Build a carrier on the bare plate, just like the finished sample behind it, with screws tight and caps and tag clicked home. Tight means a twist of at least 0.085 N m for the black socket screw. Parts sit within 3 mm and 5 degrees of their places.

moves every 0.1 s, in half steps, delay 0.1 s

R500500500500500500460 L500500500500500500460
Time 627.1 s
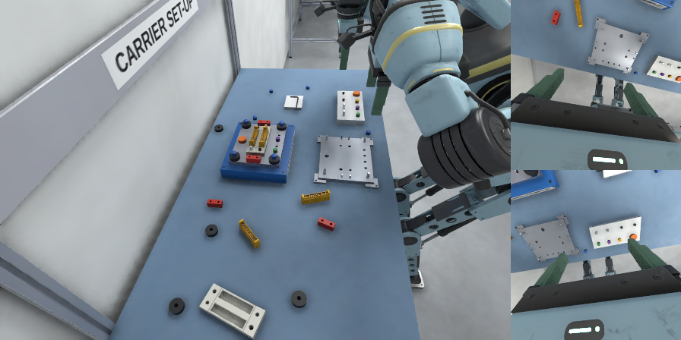C545 R558607473499600500518500598110e581586539 L559593397499600500518500598110e568573328

R500502500500500500460 L497502496500502500460
R502506500500500500460e505494505 L494504491500504500460e506502491
R506514497500500500460e508486511 L486510478500506500460e516502479
R509520496500500500460e511484514 L477516466500510500460e524504469
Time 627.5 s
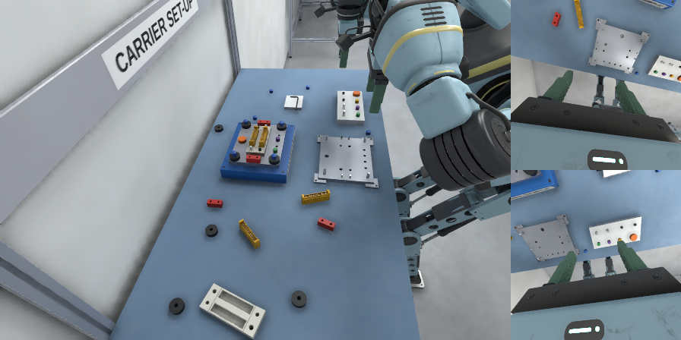C545 R559608473499600500518500598069e581585540 L558594395499600500520500598073e569574327

R511530496500500500460e511486514 L471522457500514500464e530506464
R509540496500500500472e511490516 L468526453500516500500e526514466
R509548496e513490516 L467534455500518500500e521524470
R511556496e514488518 L467542455500518500500
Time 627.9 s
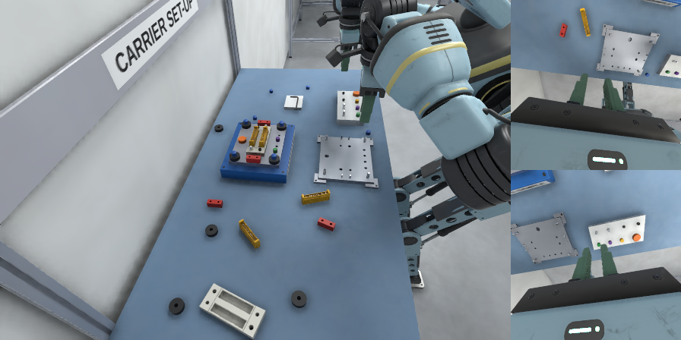C545 R561615472499600500517500598019e584582543 L551599386499600501530500595030e574575320

R511566496e509498513 L468548453500516500500
R509574496e502518512 L468552453500516502500
R509580496 L467560454498516502500
R509578496 L467566455498516500500
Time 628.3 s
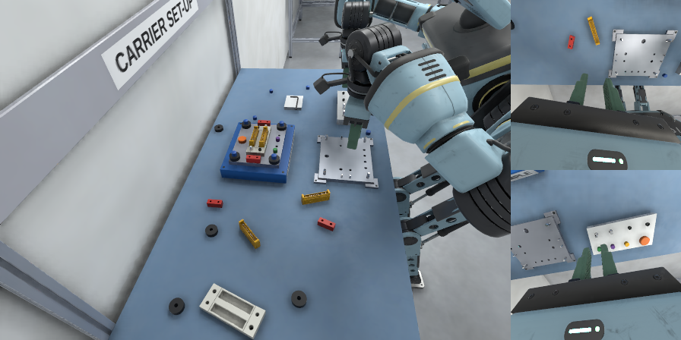C545 R563630472499600500517500598019e585583545 L544610376499600501542500591030e579583313

R510580498 L469572455500516500500
R508578498 L468574453500516502500
R506564499 L468576453500516500500
R504538497 L469576455500516500500
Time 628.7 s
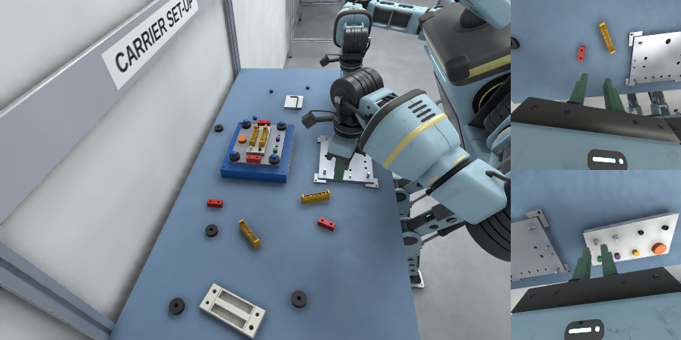C545 R565647471500600500517500599019e584592546 L537626366499600501553500585030e583590308

R502518500 L472576461500514502500
L479578467498510502500
R500500500 L486576478498506500500
L491576487500504500500
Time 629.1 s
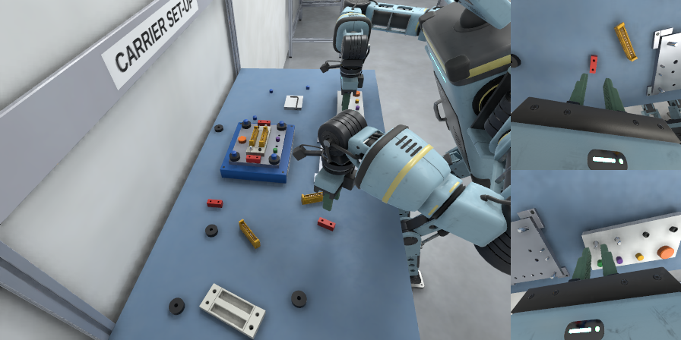C545 R566650471499600500517500598019e584596546 L531643358499600500561501579030e587596305

L495562493
L498536498
L500516500
hold
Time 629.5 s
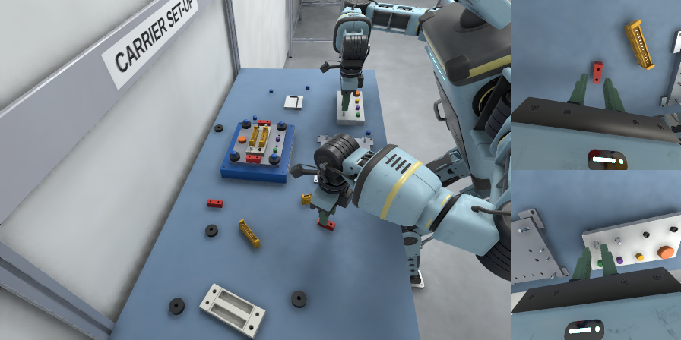C545 R566650471499600500517500598019e584596546 L530654357499600501562500579030e588600305

hold
R500502500
R500512500
R502522500
R502526500
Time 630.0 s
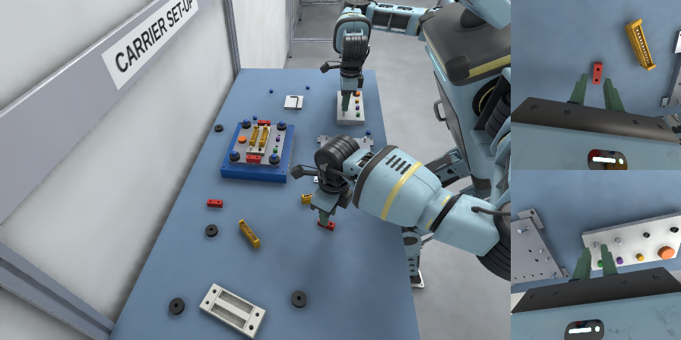C545 R566651471499600500517500598019e584596546 L530654357499600501562500579030e588600305

R502524500
R500518500
R500510500
hold
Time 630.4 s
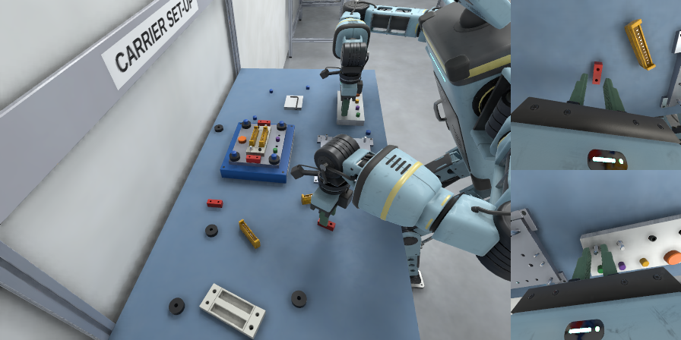C545 R566656471499600500517500599019e584599546 L530654357499600501562500579030e588600305

R500502500
hold
hold
R500500500500500500481
hold
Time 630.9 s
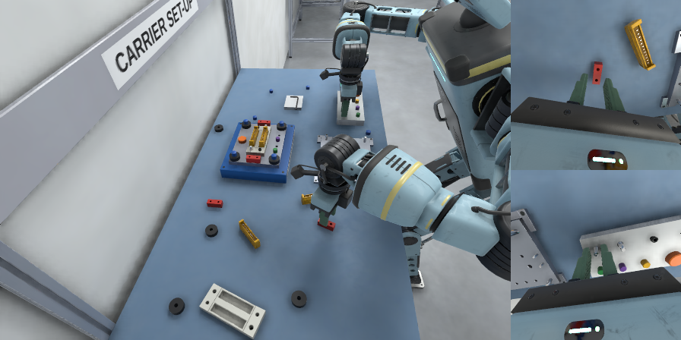C545 R566657471499600500517500598019e584599546 L530654357499600501562500579030e588600305

hold
hold
R500498500
R500490500
R500480500e500482500
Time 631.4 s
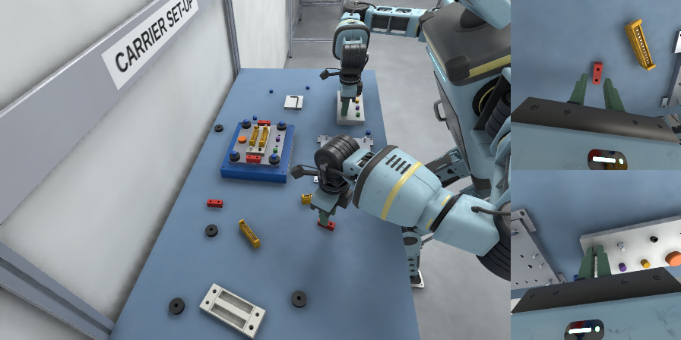C545 R566657471499600500517500598006e584599546 L530654357499600501562500579030e588600305

R500472500
R500466498
R500468488
R497474472
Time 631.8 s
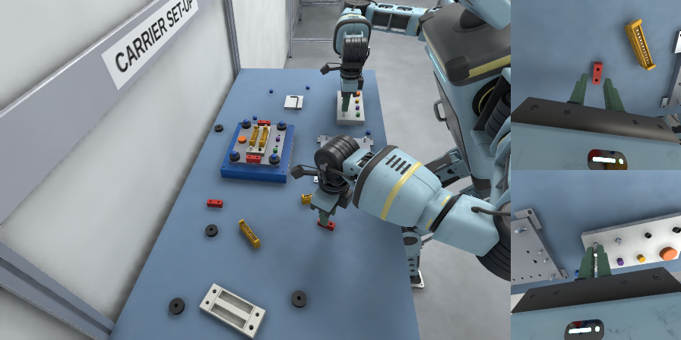C545 R566651471499600500517500598006e584595546 L530654357499600501562500579030e588600305

R496482448
R493486424
R493492412
R492496406
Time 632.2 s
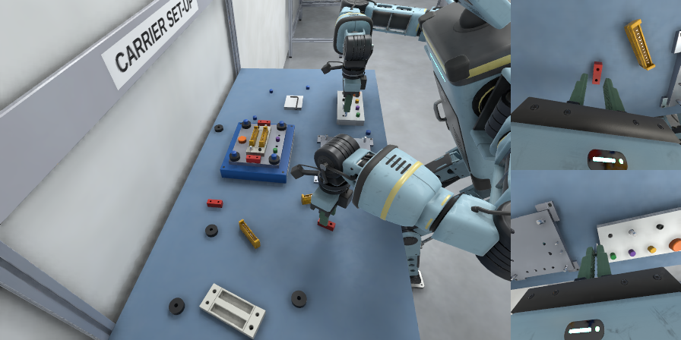C545 R565647460500600500517500598006e579593536 L530654357499600500562500579030e588600305

R492504408e472492410
R493512410e477500415
R493524424e484510426
R495534444
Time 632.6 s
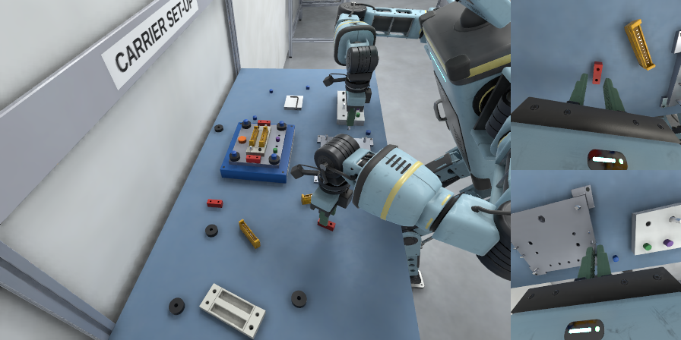C545 R563647440500600500517500598006e572592517 L530654357499600500562500579030e588600305

R497526464
R500518482
hold
hold
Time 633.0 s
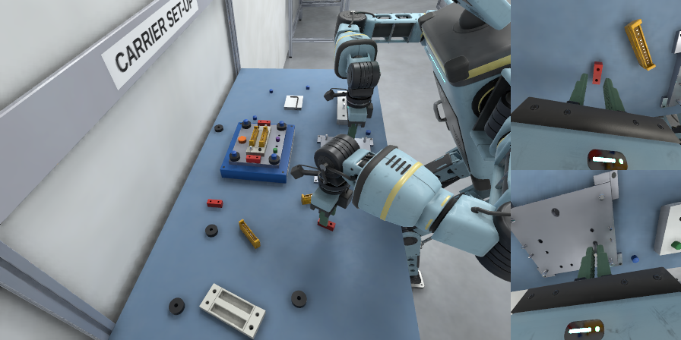C545 R563653431500600500517500599006e570595508 L530654357499600501562500579030e588600305

R498500500
hold
hold
R500504500
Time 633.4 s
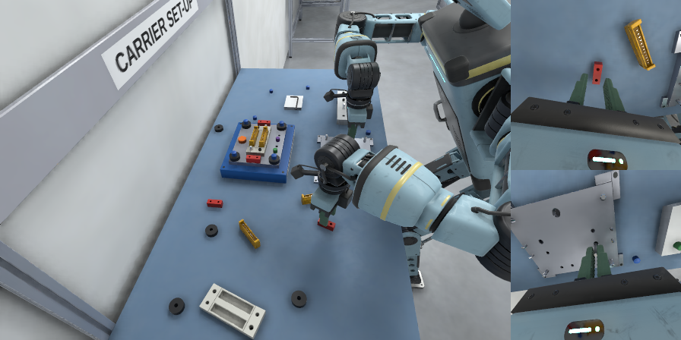C545 R563653431499600500517500598006e570596508 L530654357499600501562500579030e588600305

R500508500
R500510500
R500512500
R500512500
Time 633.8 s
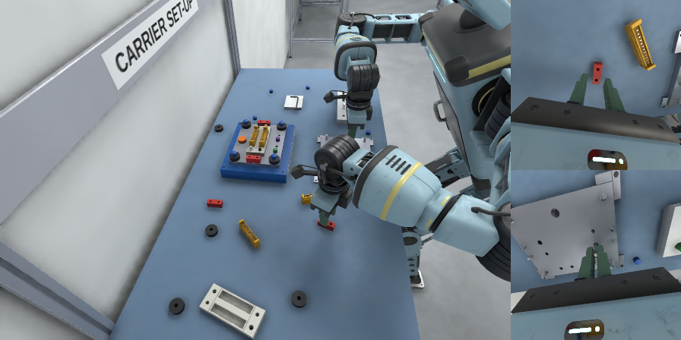C545 R563655431499600500517500598006e570596508 L530654357499600501562500579030e588600305

R500512500
R500512500
R500508500
hold
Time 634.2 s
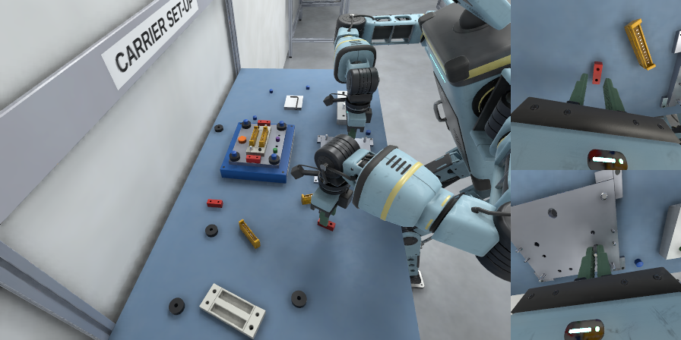C545 R563657431500600500517500598006e570598508 L530654357499600501562500579030e588600305

hold
R500502500500500500514
R500502500500500500513
hold
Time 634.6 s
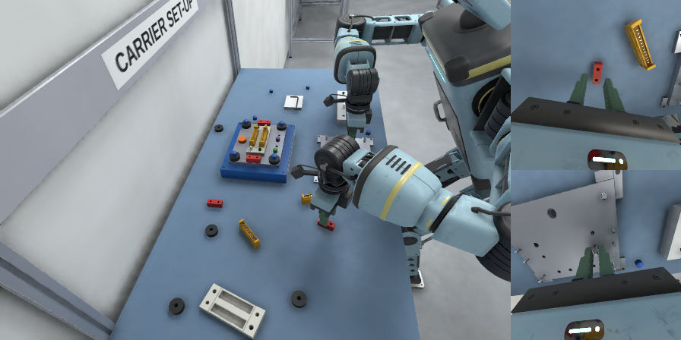C545 R563658431499600500517500598019e570598508 L530654357499600501562500579030e588600305

hold
R500498500 L500502500
R500496500 L500512502500494500500
R500492500 L501520504500486500500
R500488500 L501526504500484500500
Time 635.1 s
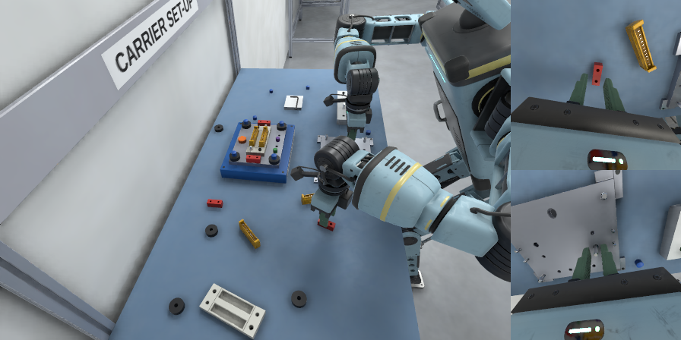C545 R563657431499600500517500599019e570598508 L530656357499600501559500581030e588600305

R500484500 L498528502500488500500
R500482500 L500526502500492500500
R500482500 L500520500
R500486500 L500514500
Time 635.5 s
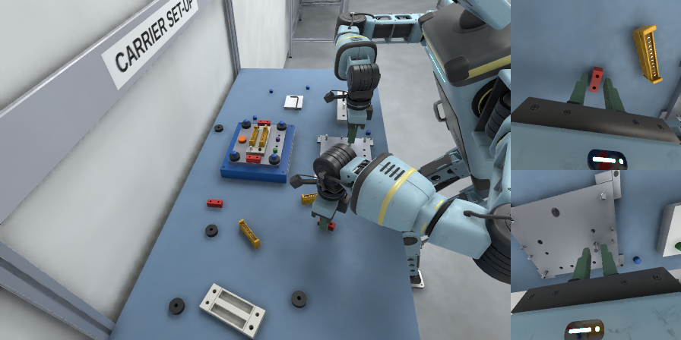C545 R563654431499600500517501598019e570596508 L530661358499600500552500585030e587602305

R500492500 L500508500
R500496500
hold
hold
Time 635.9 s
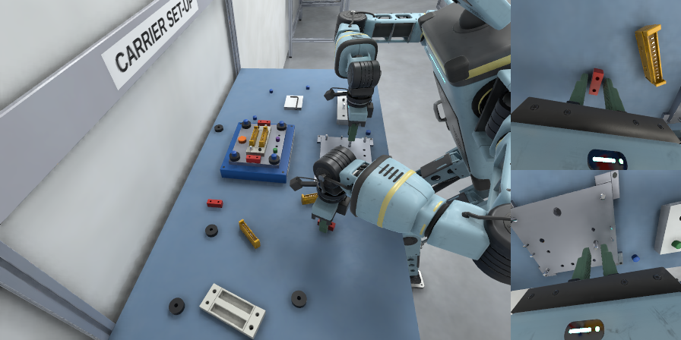C545 R563652431499600500517500598019e570595508 L530663358499600501552500585030e587603305

L500500500500500500470
hold
hold
hold
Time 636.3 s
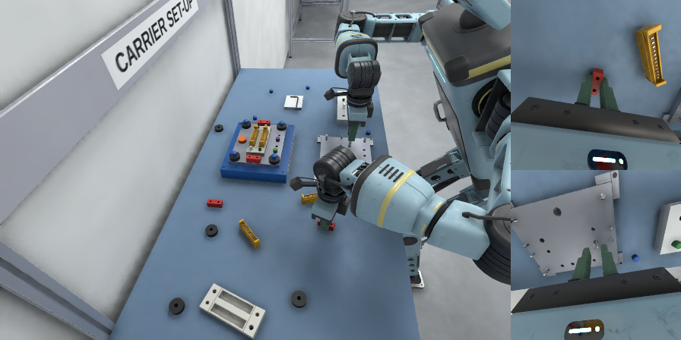C545 R563652431499600500517500598019e570595508 L530663358499600500552500585015e587603305

hold
R498498511 L500492500
R495498525 L500480500
R490496551 L504468509500498500500
R483494579 L510462522500496500500
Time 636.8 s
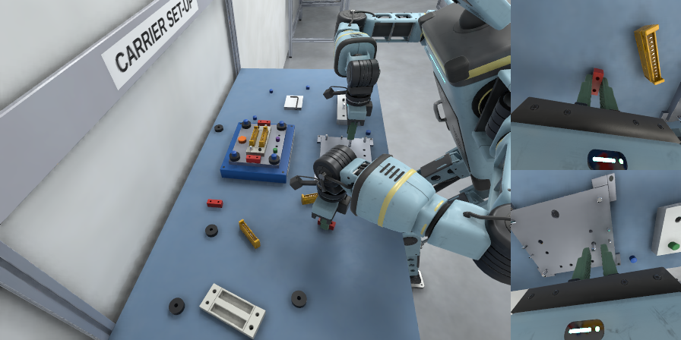C545 R562652433499600500517500598019e571595511 L530661358499600501552500585015e587602305

R480492596 L523462546500490500500e485482509
R479494602 L538466570500482500500
R479496604 L545474583500478500500
R479496604 L548484590500478498500
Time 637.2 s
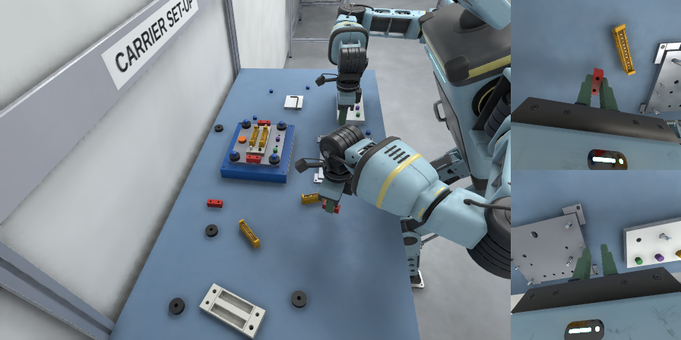C545 R558650452499600499517501598019e575595529 L535653367498600500545500589015e585599307

R477494602e542494581 L549494592500476498500
R477496602e545492575 L548504590502476500500
R479496602 L542512577502480500500
R479498604 L535518563500484500500
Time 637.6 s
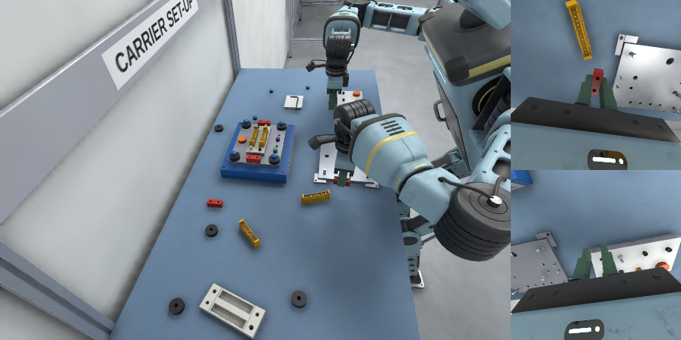C545 R553649475499600499517501599019e584594546 L546651387499600500529500596015e575599314

R477498604502500502500 L522516541500490500500
R479498602 L512508522502494500500
R482498587 L506504509
R485500568
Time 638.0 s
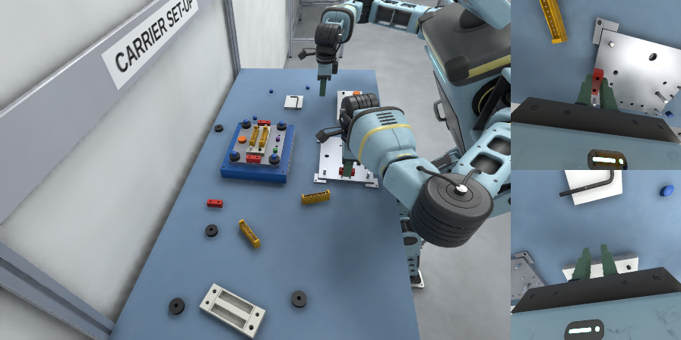C545 R549649498499600500517500599019e595595560 L551654397499600501521500598015e569600320

R490500545
R495500527
R496500513 L500500500
hold
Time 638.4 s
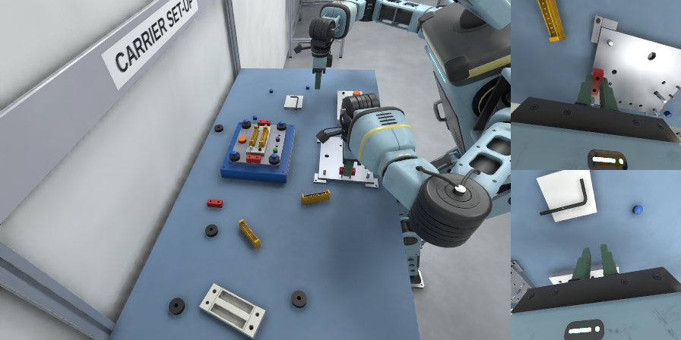C545 R546649509499600500517500599019e601596565 L552654397499600501521499598015e569601321

hold
hold
L500502500
L500506500
L500510498
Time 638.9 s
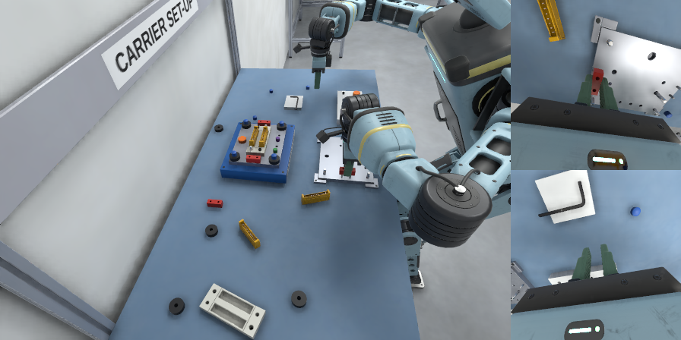C545 R546649509499600501517499598019e601596565 L552655397499600501521499598015e568601321

L500512498
L500512500
L500510500
L500510500
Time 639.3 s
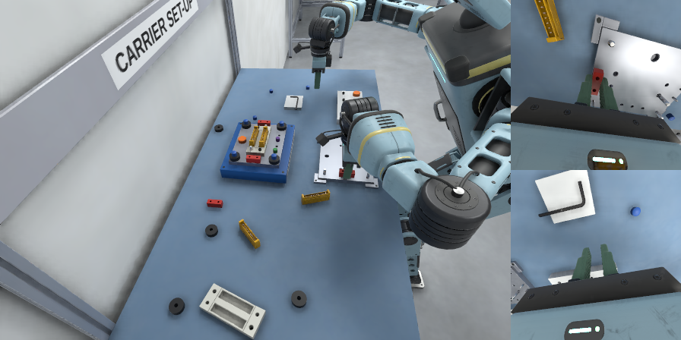C545 R546649509499600501517499598019e601596565 L552657397499600501520499598015e569602321

L500512500
L500510500
L500506500
hold
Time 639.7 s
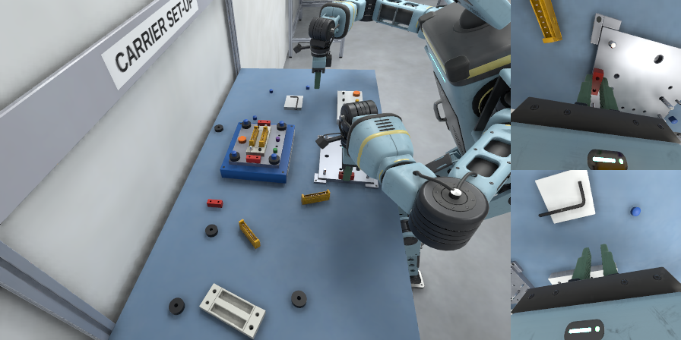C545 R546649509499600501517499598019e601596565 L552659397499600501521499598015e569603321

hold
L500502500500500498515
hold
hold
hold
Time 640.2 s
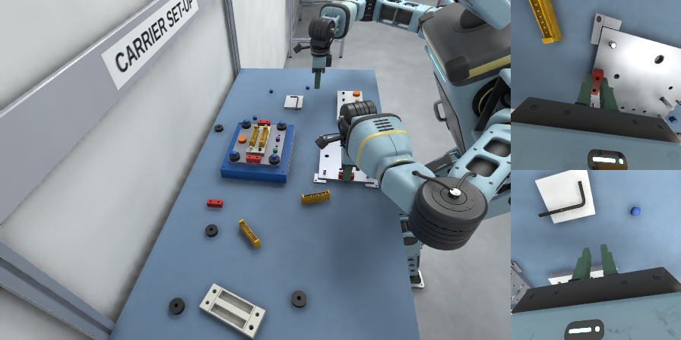C545 R546649509499600501517499598019e601596565 L552659397500600501521499598015e568603321

hold
hold
L500496500
L500482500
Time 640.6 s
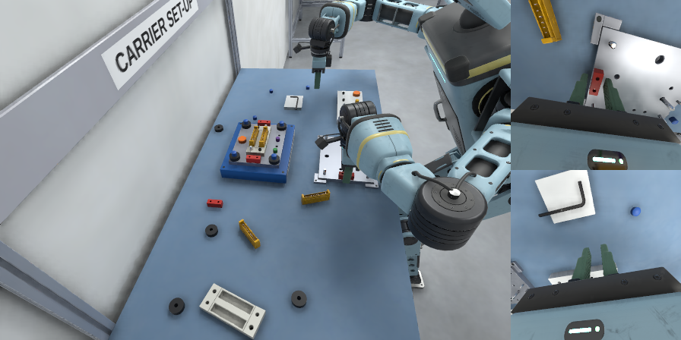C545 R546649509499600501517499598019e601596565 L552660397500600501521499598030e568603321

L500470500e498480502
Re502490502 L500470500
L500478500
L500488500
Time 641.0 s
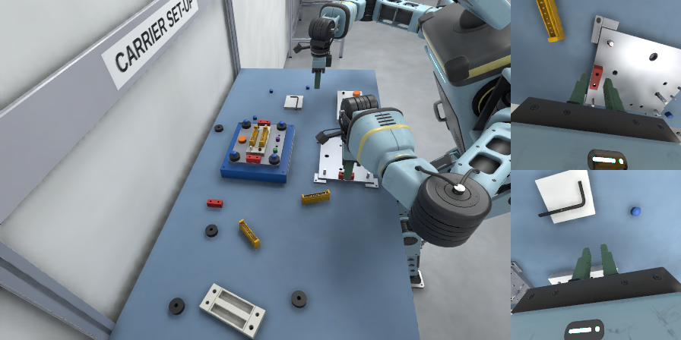C545 R546649509499600501517499598019e601595565 L552655397500600501521499598030e568600321

hold
hold
hold
B500501499
B499504496
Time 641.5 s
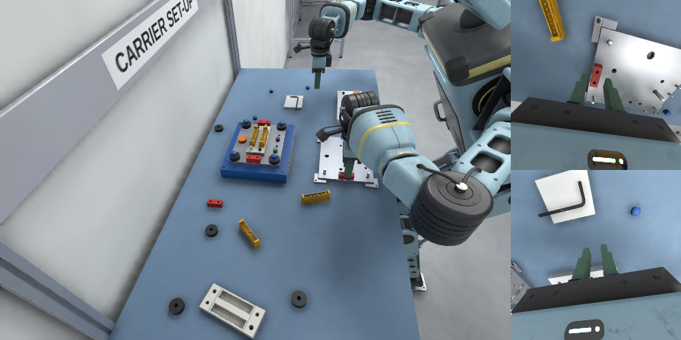C545 R546649509499600501517499598019e601595565 L552653397500600501521499598030e568599321

B499509493
L500500498 B499513489
B498517485
B497521482
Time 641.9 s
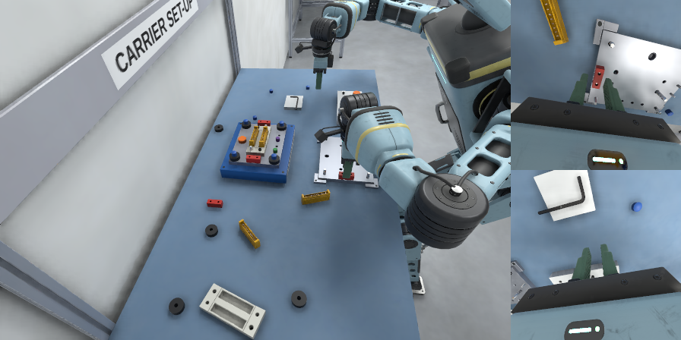C545 R548649508499600501520500598019e603595562 L550653395500600501523499597030e566599319

B497525479
B497528476
B497531473
B497533472
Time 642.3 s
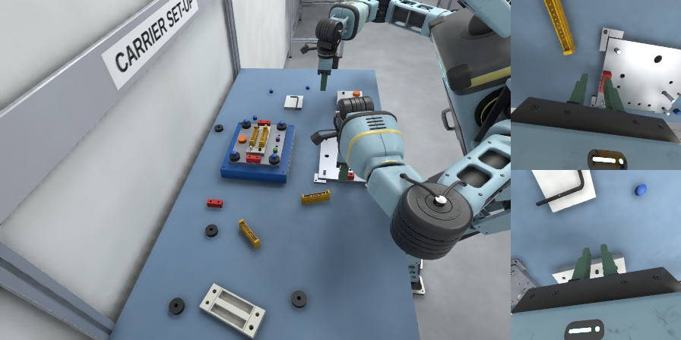C545 R552649504499600501526500596019e610595555 L547653392500600501530499596030e558599315

B497534470
B496536468
B496538467
B496539467
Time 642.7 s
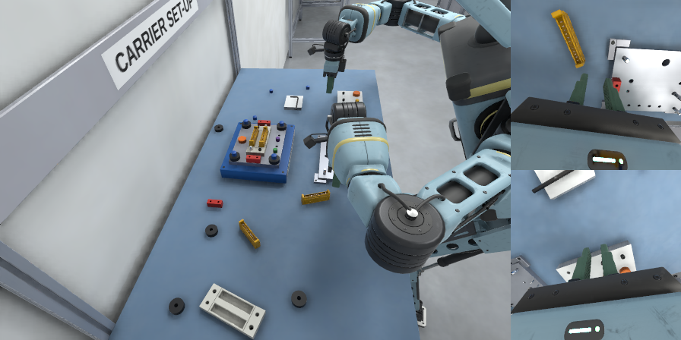C545 R558649498499600501535500594019e620595544 L542653387500600501538499592030e546599310

B496538467
B496537467
B497536469
B497535470
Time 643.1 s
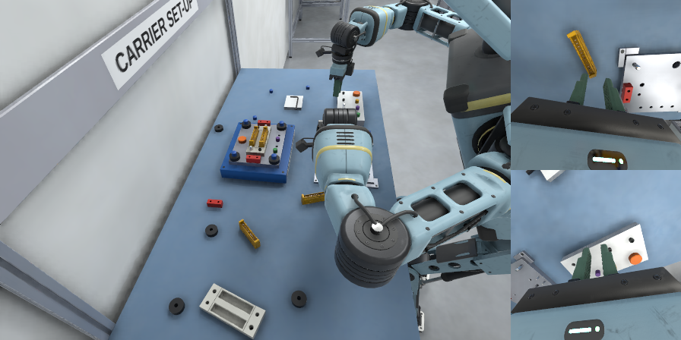C545 R563649491499600501544499590019e630595531 L536653382500600501547499588030e533599305

B496534471
B496532472
B497528476
B498525479
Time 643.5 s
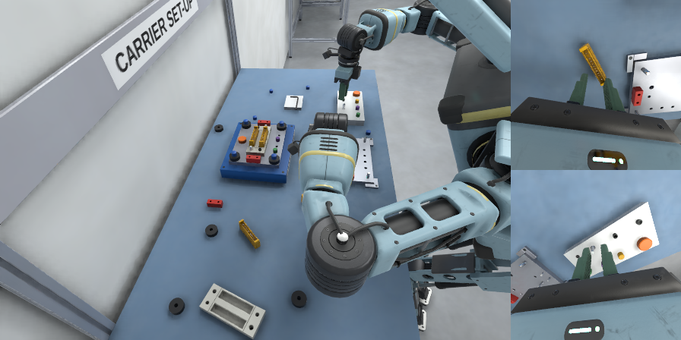C545 R567649485499600501552499585019e637595518 L531653378500600501555499584030e520599302

B498522481
B498518484
B498514488
B498510491
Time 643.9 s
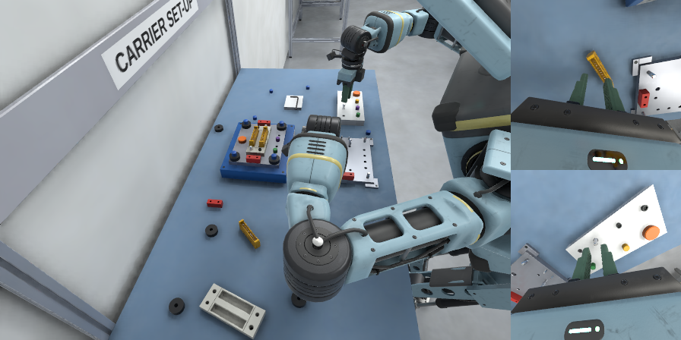C545 R568649481499600501556499583019e641595510 L527653376500600501559499581030e512599301

B499506495
hold
hold
hold
